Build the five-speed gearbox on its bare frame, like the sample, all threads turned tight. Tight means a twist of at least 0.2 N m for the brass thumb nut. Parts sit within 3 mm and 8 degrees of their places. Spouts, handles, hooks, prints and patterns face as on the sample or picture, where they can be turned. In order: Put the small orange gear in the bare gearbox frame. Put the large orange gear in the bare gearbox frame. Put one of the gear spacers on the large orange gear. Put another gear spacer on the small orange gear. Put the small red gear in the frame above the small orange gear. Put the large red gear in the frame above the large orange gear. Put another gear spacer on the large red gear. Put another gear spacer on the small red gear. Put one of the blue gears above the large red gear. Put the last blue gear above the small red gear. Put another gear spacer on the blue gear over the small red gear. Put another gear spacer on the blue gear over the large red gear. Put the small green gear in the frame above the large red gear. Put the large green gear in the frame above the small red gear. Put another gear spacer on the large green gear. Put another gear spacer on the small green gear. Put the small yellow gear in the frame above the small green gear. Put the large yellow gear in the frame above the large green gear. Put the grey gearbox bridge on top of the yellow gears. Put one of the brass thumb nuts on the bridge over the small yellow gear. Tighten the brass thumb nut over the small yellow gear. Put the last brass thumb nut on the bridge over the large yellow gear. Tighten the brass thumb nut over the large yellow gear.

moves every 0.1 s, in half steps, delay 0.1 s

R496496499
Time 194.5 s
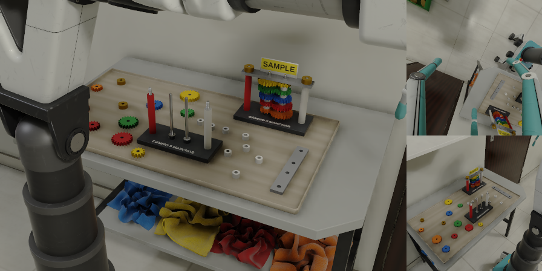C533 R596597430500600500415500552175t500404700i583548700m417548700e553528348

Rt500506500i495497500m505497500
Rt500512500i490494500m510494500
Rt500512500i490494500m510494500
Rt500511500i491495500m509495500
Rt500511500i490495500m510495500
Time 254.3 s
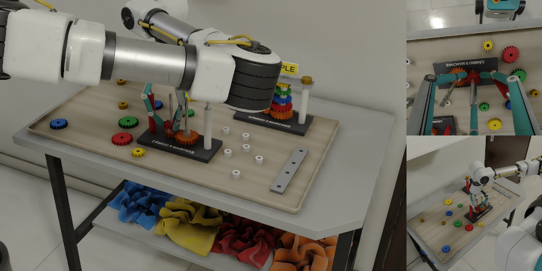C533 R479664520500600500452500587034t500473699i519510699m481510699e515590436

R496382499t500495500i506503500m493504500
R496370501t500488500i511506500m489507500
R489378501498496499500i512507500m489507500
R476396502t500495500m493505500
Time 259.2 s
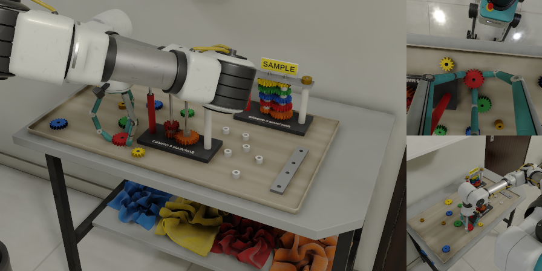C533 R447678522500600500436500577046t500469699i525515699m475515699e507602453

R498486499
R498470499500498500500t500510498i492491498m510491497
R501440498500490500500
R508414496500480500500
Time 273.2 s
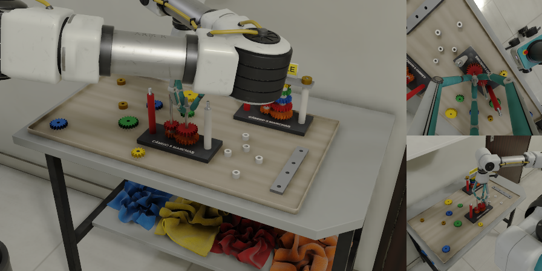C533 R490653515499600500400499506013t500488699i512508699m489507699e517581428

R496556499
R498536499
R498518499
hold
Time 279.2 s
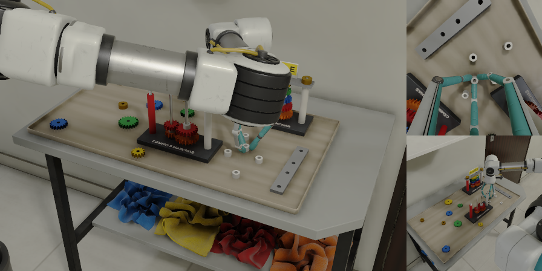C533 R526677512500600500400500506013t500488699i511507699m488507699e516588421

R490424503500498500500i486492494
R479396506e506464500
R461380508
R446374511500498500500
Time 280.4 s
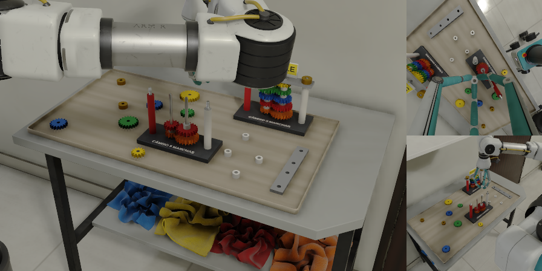C533 R496632517501600500400501503013t500488699i511507699m488507699e518574428

R403524513
R432538508499498502500
R461540504
R480530502
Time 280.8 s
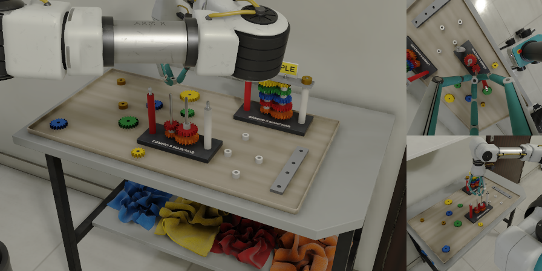C533 R481636519500600500400500502013t500488699i511507699m488507699e517576436

R492518499
R496510499
hold
hold
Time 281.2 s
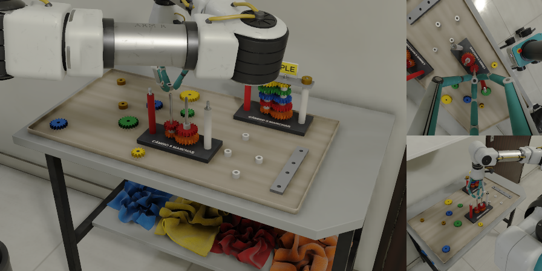C533 R480639520500600500400500501013t500488699i511507699m488507699e517578437

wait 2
R499504497501498498500
R499512496
R499518496
R499522497
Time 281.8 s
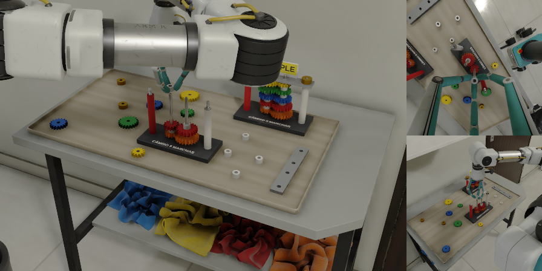C533 R480640519500600500400500501013t500488699i511507699m488507699e517578436

R498530499
R496540499
R498560499
R498580499
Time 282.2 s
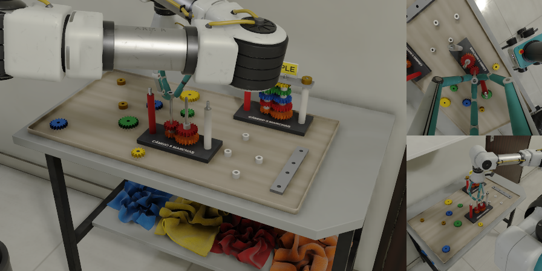C533 R480645519500600500400500500013t500488699i511507699m488507699e517581436

R498586499m515493494
R498578499e494528492
R498556499
R498536499
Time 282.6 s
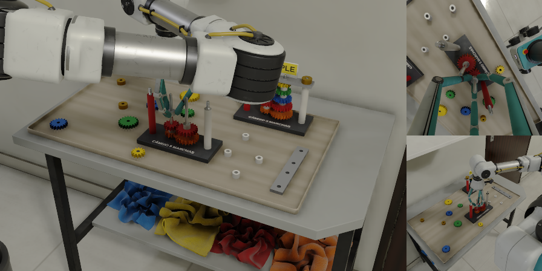C533 R480658519500600500400500500013t500488699i511507699m489507699e516586435

hold
hold
R498500499
hold
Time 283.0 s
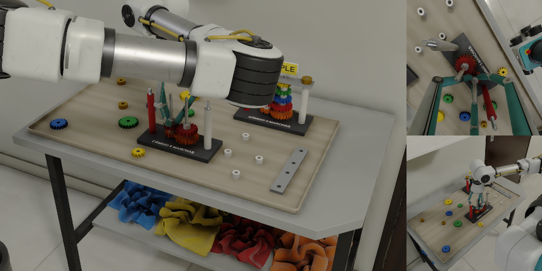C533 R480663519500600500400500500013t500488699i511507699m489507699e515588435

hold
Rt500504499i493496498m507496498
R498496499t500499500i500500501m500500501
R498486499i501500500m499500500
R498472499t500499500i501501500m499501500
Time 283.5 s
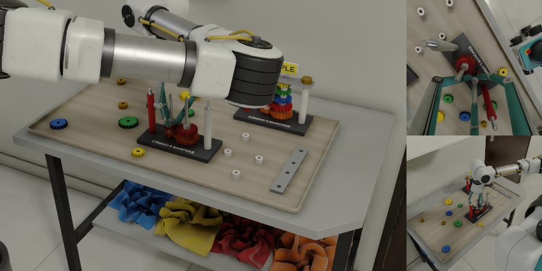C533 R480663519500600500400500500015t500487699i512507700m487508700e515588435

R498442499t500498500i502501499m499501499
R496414499t500497500m498501500
R496388499t500491500i507504500m493504500
R495374502t500486500i512507500m488506500
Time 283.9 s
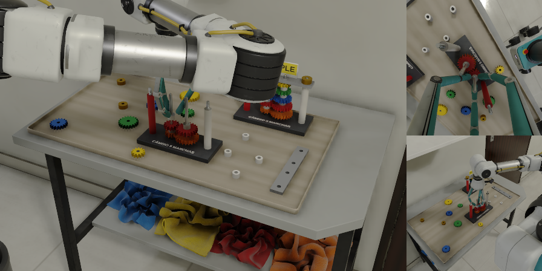C533 R480654519500600500400500501020t500484699i514509699m485509699e516585435

R491382508500498500500t500483500i515508500m486508500
R485400518497496501500
R471432541497496501500m495503500e495470553
R457462564498496499500
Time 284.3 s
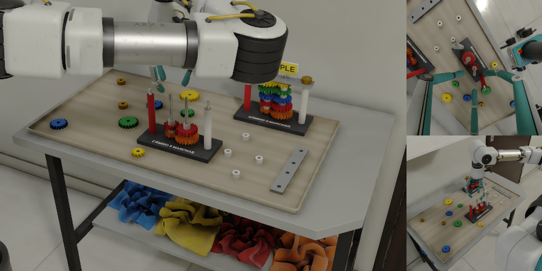C533 R479636521500600500400500499055t500466699i530517699m471517699e517578437

R446502583500494500500
R440536594500494500500
R442564594500494500500
R449582593500494500500
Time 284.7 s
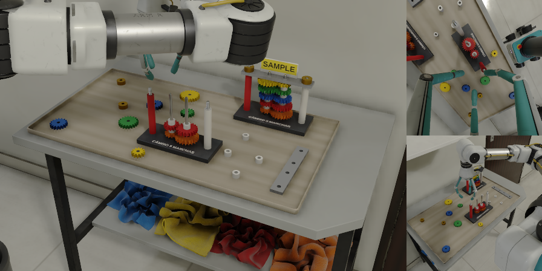C533 R471636534500600499400500496057t500465699i531517699m470518699e513577452

R459592590503494499500
R468600586503494499500
R479602586503494499500
R489600583503494499500e457542559
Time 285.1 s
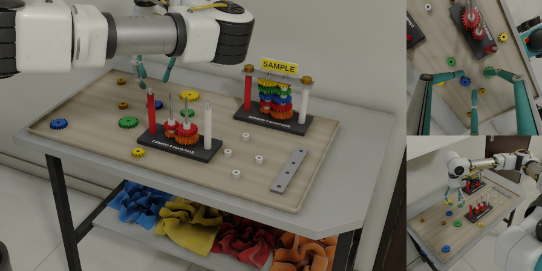C533 R465652549500600499400500493057t500465699i531517699m470518699e506584466

R495590576503494499500e461534552
R499574565503494499500
R500554549
R501534534
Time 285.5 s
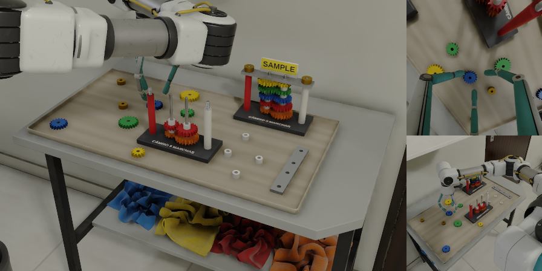C533 R464666561500600499401500490057t500465699i531517699m470518699e500591476

R502520520
R500510513
hold
hold
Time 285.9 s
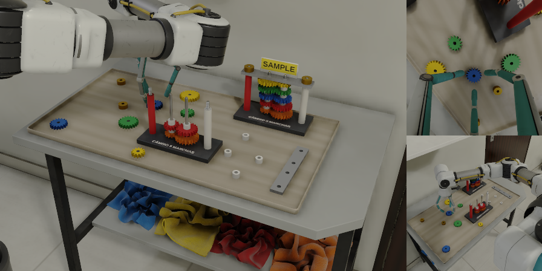C533 R465670565500600500401500489057t500465699i531517699m470518699e497593479

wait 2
R498506499
R497516501500498500500
R497528501
R497534501
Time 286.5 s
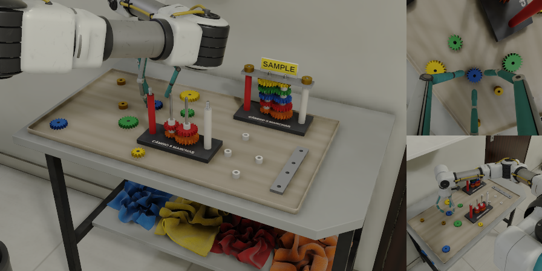C533 R465672565500600500401500489057t500465699i531517699m470518699e496593479

R498530499500500500500
R498522499
R498512499
hold
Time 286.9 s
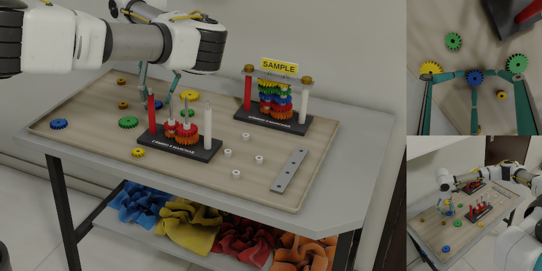C533 R465677566500600500401500489057t500465699i531517699m470518699e495596479

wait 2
Rt500502500i498499500m502498500
Rt500504500i496498500m504497500
hold
Rt500504500i496498500m504498500
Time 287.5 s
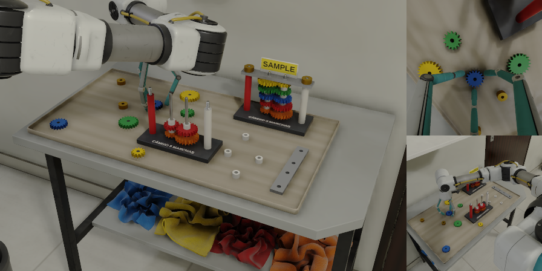C533 R465678566500600500401500489053t500467699i529516699m472516699e495596479

Rt500504500i496498500m504498500
Ri496498500m504498500
Rt500504500i496498500m504498500
Rt500499500i501500500m501500500
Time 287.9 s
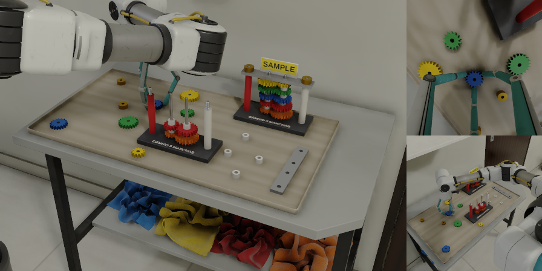C533 R465678566500600500401500489044t500472699i525514699m476514700e495596479

Rt500503500i495497499m505497499
Rt500507498i489493497m511494497
R498496499t500511497i485491495m514492495
R498484499i486492496
